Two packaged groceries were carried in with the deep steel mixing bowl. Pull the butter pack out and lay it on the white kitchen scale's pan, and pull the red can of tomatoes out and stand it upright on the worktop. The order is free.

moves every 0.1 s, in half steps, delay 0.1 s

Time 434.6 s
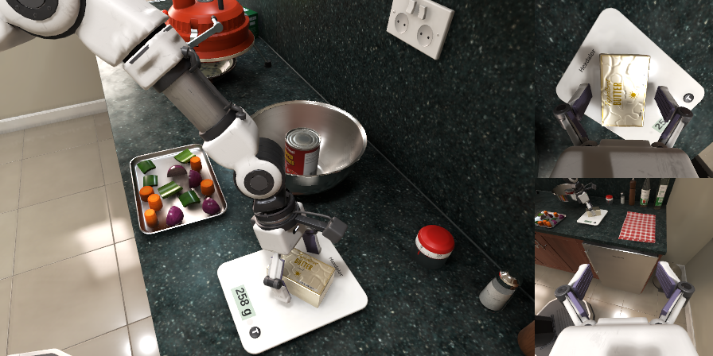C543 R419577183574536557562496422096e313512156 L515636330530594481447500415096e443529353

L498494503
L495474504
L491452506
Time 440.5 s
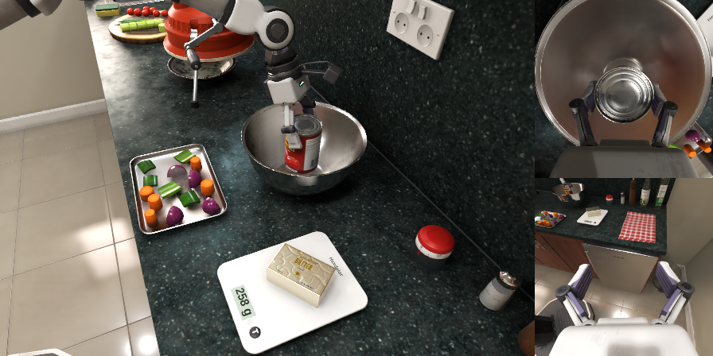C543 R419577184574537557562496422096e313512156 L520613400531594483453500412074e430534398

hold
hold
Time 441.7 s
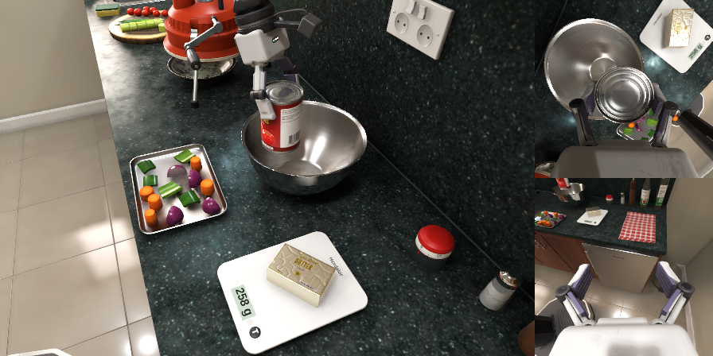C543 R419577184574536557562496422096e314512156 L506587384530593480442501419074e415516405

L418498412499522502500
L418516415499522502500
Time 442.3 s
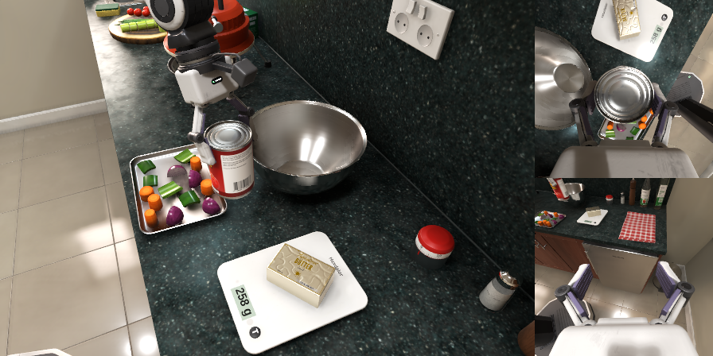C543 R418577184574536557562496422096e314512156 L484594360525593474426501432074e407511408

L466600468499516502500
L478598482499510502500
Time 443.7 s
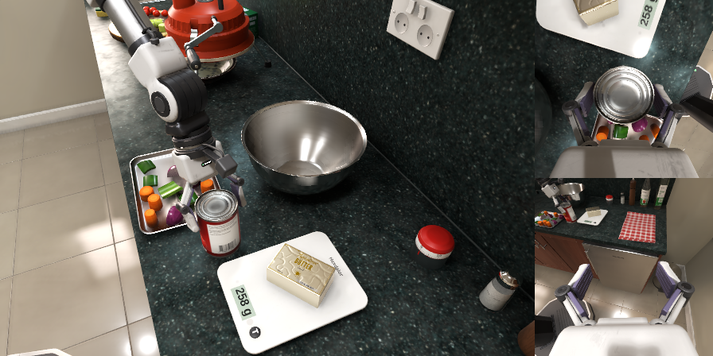C543 R418577184574536557562496422096e314512156 L479625354521594472420500440094e419521404

L496492502
L494466505
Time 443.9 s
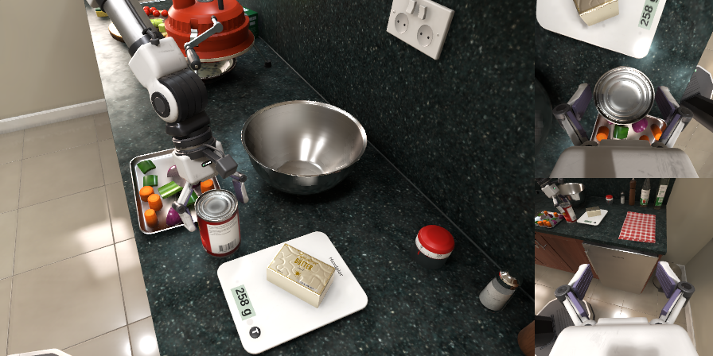C543 R419577184574536557562496422096e314512156 L479625354521594472420500440096e420521404

L490438510
L485410514
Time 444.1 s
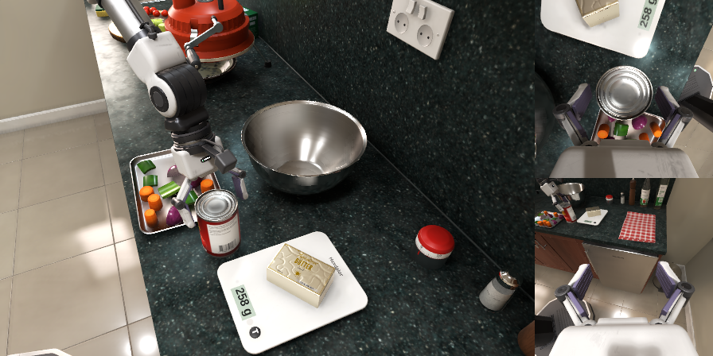C543 R419577184574536557562496422096e314512156 L479621355521594472420500440096e418521405

L484396516
L484392516
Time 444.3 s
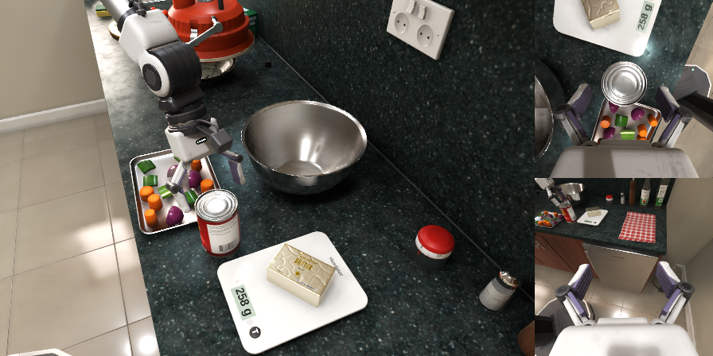C543 R419577184574536557562496422096e314512156 L477612356522593472420500440096e413519409

L485406514
L491440509
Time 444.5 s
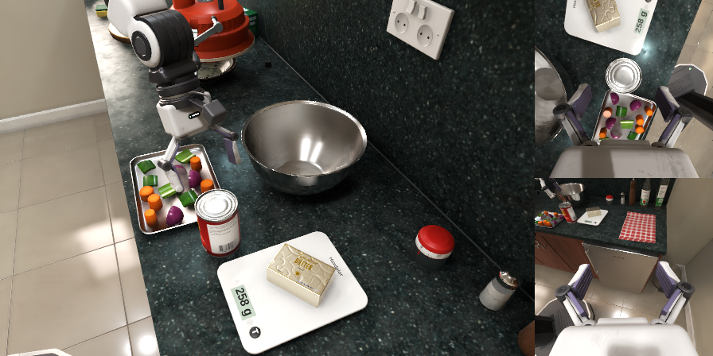C543 R418577184574536557562496422096e314512156 L476602357522593472420500440096e407518413

L495474504
hold
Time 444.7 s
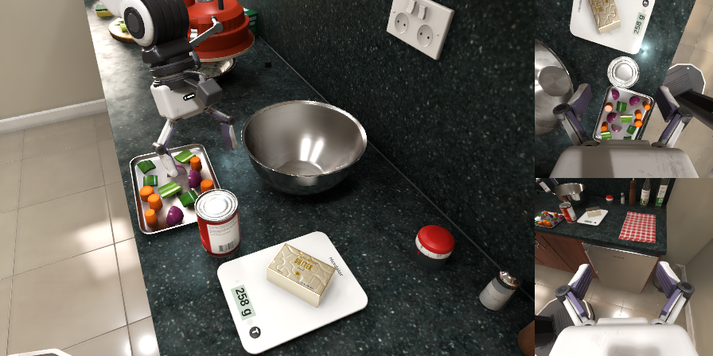C543 R418577184574536557562496422096e314512156 L475596358522593472420500440096e403516415

hold
hold
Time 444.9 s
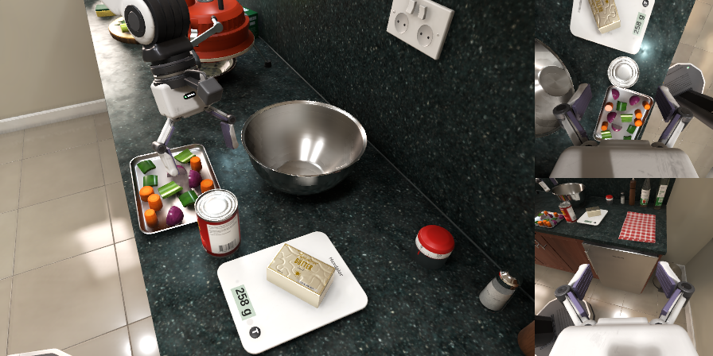C543 R419577184574536557562496422096e314512156 L476596358521594472420500440096e403516415

hold
hold
L496498502
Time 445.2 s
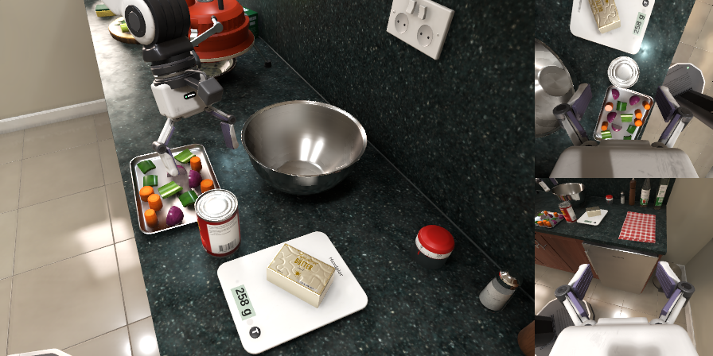C543 R419577184574536557562496422096e314512156 L476596358521594472420500440096e403516415

hold
hold
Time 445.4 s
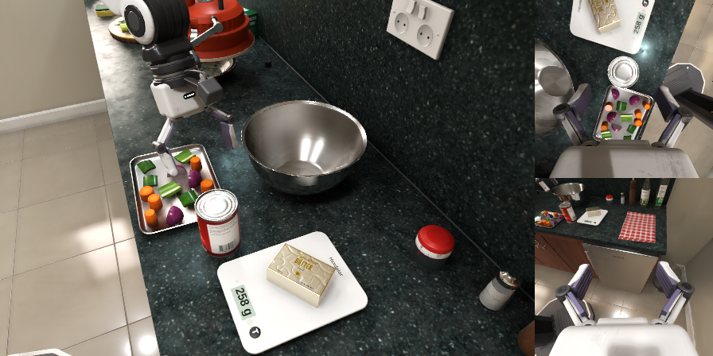C543 R418577184574536557562496422096e314512156 L475596358521594472420500440096e403516415

hold
hold
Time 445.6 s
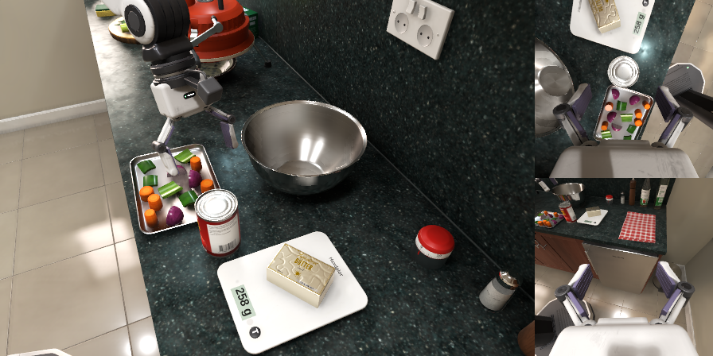C543 R419577184574536557562496422096e314512156 L475596358521594472420500440096e403516415

hold
hold
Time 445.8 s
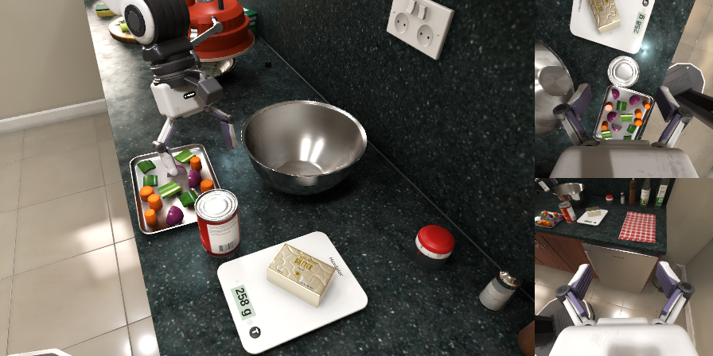C543 R418577184574536557562496422096e314512156 L475596358521594472420500440096e403516415

hold
hold
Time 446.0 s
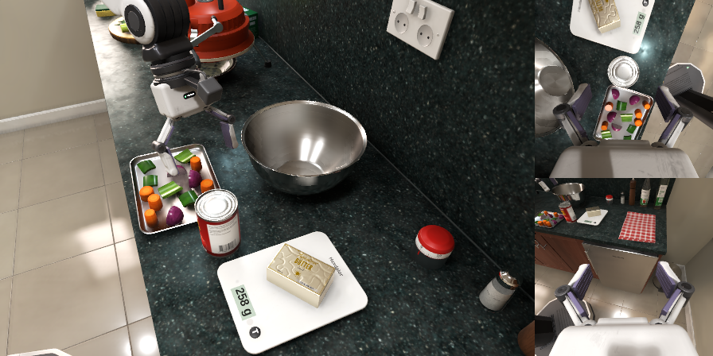C543 R418577184574536557562496422096e314512156 L475596358521594472420500440096e403516415

hold
hold
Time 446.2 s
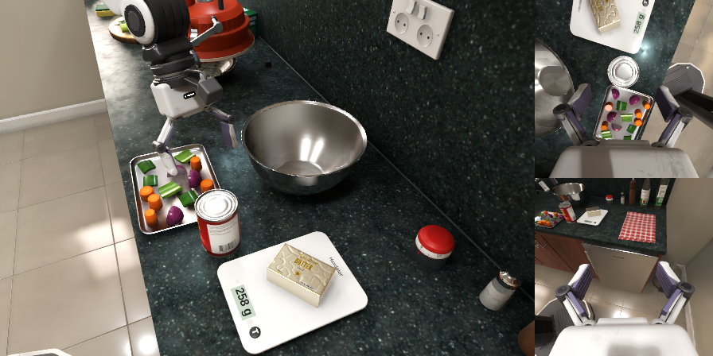C543 R418577184574536557562496422096e314512156 L475596358521594472420500440096e403516415

done
